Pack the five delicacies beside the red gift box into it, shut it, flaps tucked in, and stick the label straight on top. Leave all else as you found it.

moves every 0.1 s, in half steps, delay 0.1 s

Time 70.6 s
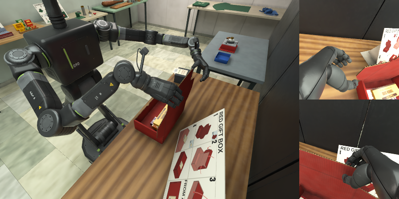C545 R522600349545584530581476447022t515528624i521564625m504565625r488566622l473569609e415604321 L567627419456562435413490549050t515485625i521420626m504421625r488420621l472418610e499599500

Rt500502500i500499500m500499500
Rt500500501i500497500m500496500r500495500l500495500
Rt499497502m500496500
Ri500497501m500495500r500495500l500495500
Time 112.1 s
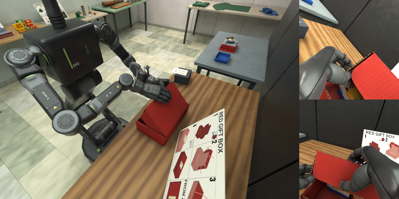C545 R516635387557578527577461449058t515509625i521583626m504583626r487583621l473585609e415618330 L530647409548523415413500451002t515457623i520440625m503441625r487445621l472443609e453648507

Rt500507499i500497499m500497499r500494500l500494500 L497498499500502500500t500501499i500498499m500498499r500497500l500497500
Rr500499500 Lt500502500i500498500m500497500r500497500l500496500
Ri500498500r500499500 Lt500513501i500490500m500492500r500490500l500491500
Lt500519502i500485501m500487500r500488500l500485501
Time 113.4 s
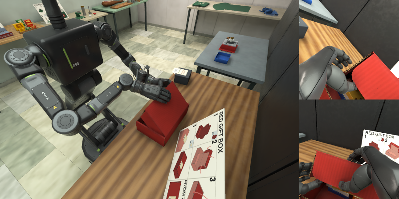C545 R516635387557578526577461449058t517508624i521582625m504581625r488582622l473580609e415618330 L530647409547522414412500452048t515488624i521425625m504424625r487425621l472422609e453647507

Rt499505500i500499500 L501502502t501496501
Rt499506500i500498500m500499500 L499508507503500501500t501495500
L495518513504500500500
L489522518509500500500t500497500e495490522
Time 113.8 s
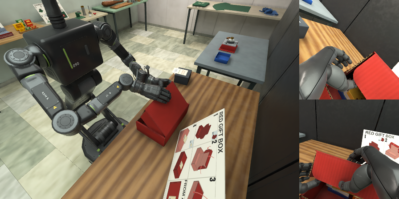C545 R516635387557578526577461449057t517509624i521581625m504581625r488582622l473580609e415618330 L530648410546523415412500452044t516483625i521425625m504424625r487425621l472422609e453647508

Rt498504500 L482520524513498500500t499499500e495486527
Rt498503500i500501500m500500501 L479510532518498501500
Rt498502500 L481504540521498502500
Ri500502500m500501500 L491500542525498502500
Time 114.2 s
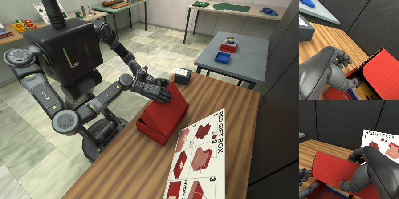C545 R516635387557578526577461449057t517509624i521581625m504581626r488582622l473580609e415618330 L527652416547532418413505452042t515482624i521425625m504424625r487425621l472422609e452644514

Rt498501500 L496500535526496504500
L501504522523498503500
Rt499504500i500499500 L502512508516498501500
Rt499508500i500497500m500498500 L501516502509500500500
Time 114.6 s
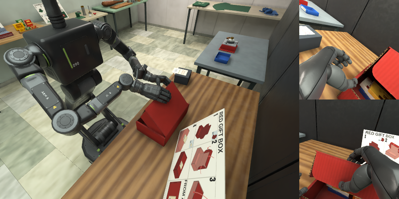C545 R516635387557578526577461449059t517508624i521582625m504582625r488582622l473580609e415618330 L527654422548544424413511451042t515482624i521425625m504424625r487425621l472422609e454640518

L499516498
Rt499509500i500497500m500498500 L499512498502500499500
hold
Rt499506500i501500500
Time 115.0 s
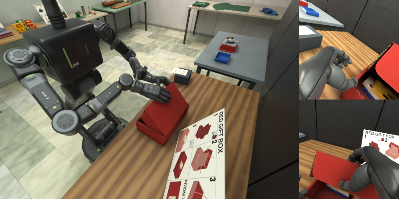C545 R516635387557578526577461449055t517509625i521579625m504581625r488582622l473580609e415618330 L527656422548545425413511451042t517481624i521425625m504424625r487425621l472422609e454641518

Rt499504500i500501500 Lt497501500
Rt499503500i500502500 Lt496501500
R501502497t499502500m500499500
R497520499496502495500t500501500i501500500m499500500r500499500e495510502 Lt495501500
R492540502492502488500t500501500i500499500m500501500r500501500l500501500e485528507
R487558506488502483500t500499500i500501500m500502500r500502500l500502500e477544513 Lt495502500
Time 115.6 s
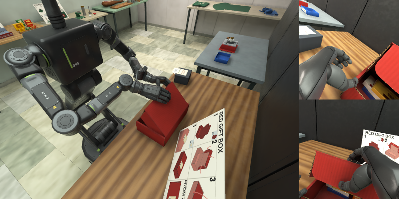C545 R516638387560577524575457450058t517507625i521580625m504581625r488582622l473580609e414619330 L527656422548545425413511451041t517481624i521425625m504424625r487425621l472422609e453641518

R485560507487500482500i500502500m501503500r500503500l500503500e474550516 Lt494502500
R479552512492500486500t499500500m500502500e476542515
R471540518
R461528525t498502500 Lt493502500
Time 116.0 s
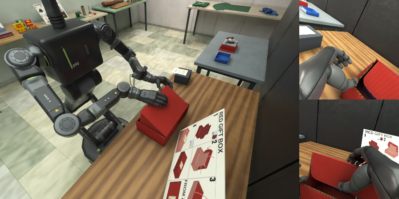C545 R512647390566572519571448452065t518503624i521581625m504584625r488587622l473584609e410627333 L527656422548545425413511451042t517481624i521425625m504424625r487425621l472422609e454641518

R456524529501500502500t497504500i500499500r500499500
R456528529t498508500i499497500m500498500r500499500l499498501
R462536524500500500500t499504500i500503500m500501500r500498500l500501501e481524511 L499500498t493502499
R473540519i500504500r500497500e483522510 L499482498e513490505
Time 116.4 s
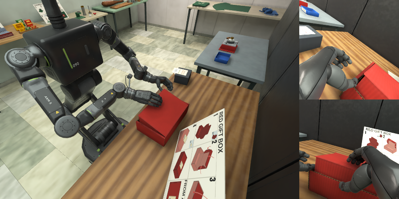C545 R505652395566573519571448453058t515509624i521580625m504584625r488588622l473584609e406632335 L527656422548545425413511451042t516481624i521425625m504424625r487425621l472422609e454641518

R484540509499500498500r500496500l500502500e486518508 L504460505t493502499
R491538504l499502500e489516509 L523450531
R495530502m500499500r500493500 L543452566501502497500t501499501
R498520501m500499500r499493500l500501500 L551468598511502491500t505498501
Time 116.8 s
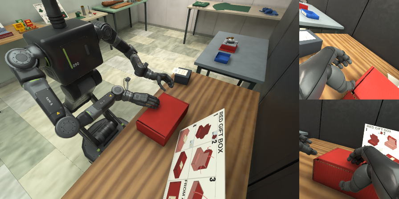C545 R503658396567572519570447453060t515510624i521584625m504585625r488588621l472587609e404635336 L529649425548546425413512451044t508484623i521425625m504424625r487425621l472422609e457637520

Rr499493500 L543484617523504483500t506498501e500396590
L522500624539506469500e485392588
Rr500493500 L503508622550510460500t503499500e460412576
Rr500492500 L491516619557512452500e433444561
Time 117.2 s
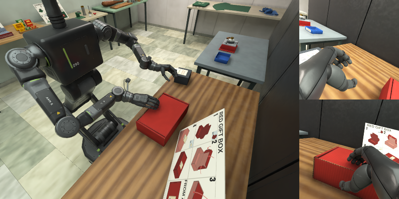C545 R503659396567572518570446453060t515510624i521584625m504584625r487587621l473587609e404636337 L536648450553552433416536460042t514482625i521425625m504424625r487425621l472422609e455615540

L487518620561512450500e403480547
Rr500491500 L485522626564512447500e396492537
L485524630564510447500e408486529
Rr500490500 L486526627563510449500e445470523
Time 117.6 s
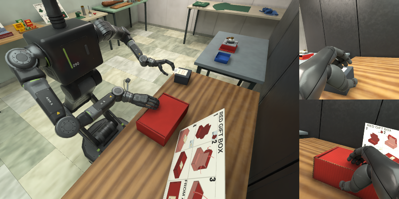C545 R502659396567572518570446453060t515510624i521584625m504584625r488587622l473587609e404636336 L534651474567556451432572489042t515482624i521425625m504424625r487425621l472422609e438610548

L489522615558510454500
L491518590546510461500
L493512561531508472500
Rr499490499 L496506530518504485500
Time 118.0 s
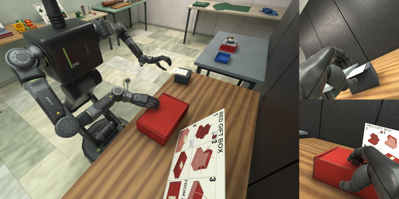C545 R502659396567572518570446453060t515510624i521584625m504584625r488586622l473587609e404636336 L532655492577551462451586516042t515482624i521425625m504424625r487425621l472422609e435605550

L499502512
hold
Rr500490499 L499498498500500500500
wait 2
L518508492t500495500i500505500m500506500r500505500l500505500
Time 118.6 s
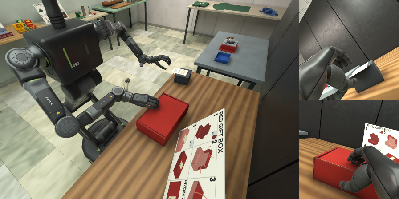C545 R503659396567572518570446453060t515510624i521584625m504584625r488585621l473587609e404636336 L532655495579550464455587521042t515482624i521425625m504424625r487425621l472422609e435603551

Rr499490500 L534516487500502500500i500510500m500510500r500509500
L548522480t500495500i500505500m500505500r500504500l500505500
L549520478t500495500i500505500m500505500r500504500l500505500
L547516478500502500500t500496500r500503500l500505500
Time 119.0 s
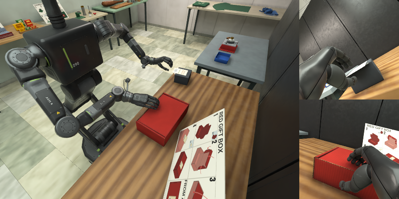C545 R502659396567572518570446453060t515510624i521584625m504584625r487585622l473587609e404636336 L538658493578550463455587521030t515477625i521432625m504432625r487431621l472428609e440606549

L543510478t500498500i499500500m500501500
L539506480t500493498i500504499m500502499
L533500481t500498500i500501500m500501500
L521488488t500495499i500503500m500502500
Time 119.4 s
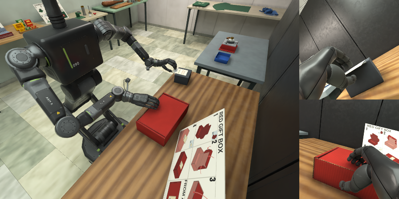C545 R502659396567572518570446453060t515510624i521584625m504584625r487584622l473587609e404636336 L546661489578549462455587522021t515471624i521435625m504434625r487434621l472432609e446611545

L510478493t501491498i500504499m500503499
Rr500491499 L503478497t500501500i500499500m500499500
Lm500499500
hold
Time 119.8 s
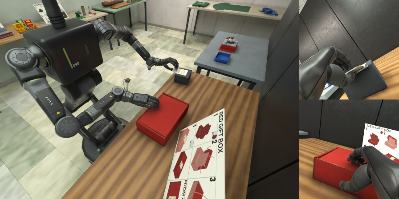C545 R502659396567572518570446453060t515510624i521584625m504584625r488584622l473587609e404636336 L548658488578550462455587522018t515469623i521436625m504435625r487434621l472432609e448610545

Lt500503501
Rr499492499
hold
hold
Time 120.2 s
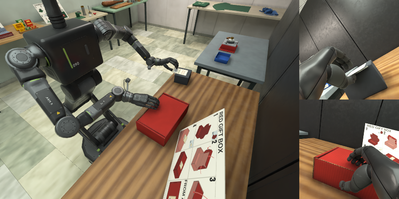C545 R503659396567572518570446453060t515510624i521584625m504584625r488585621l473587609e404636336 L548658488578550462455587522022t515472624i521435625m504435625r487434621l472432609e448610545

L501498497
Rr500492500
hold
hold
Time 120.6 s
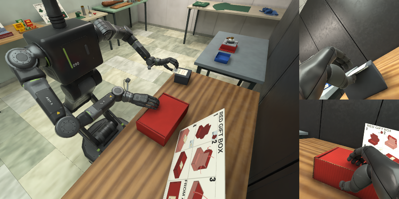C545 R503659396567572518570446453060t515510624i521584625m504584625r488585621l473587609e404636336 L548658488578550462455587522022t515472624i521435625m504435625r487434621l472432609e448610545

R499506498 Lt500495500i500504500m500504500r500504500l500505500
hold
Rr499492500 Lt500495500i500504500m500504500r500504500l501505500
Lt500495500i500504500m500504500r500504500l501505500
